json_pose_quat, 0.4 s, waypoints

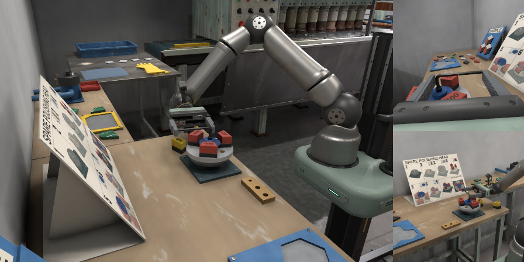R 521 -68 116, 21 98 0, 98 -21 0, 93. Base. Camera 842 655 471, -38 -83 -41, -91 41 1
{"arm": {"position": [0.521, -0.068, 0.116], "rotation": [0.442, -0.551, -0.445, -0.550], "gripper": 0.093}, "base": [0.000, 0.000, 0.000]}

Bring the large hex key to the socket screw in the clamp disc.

{"arm": {"position": [0.520, -0.071, 0.115], "rotation": [0.425, -0.564, -0.428, -0.563], "gripper": 0.084}}
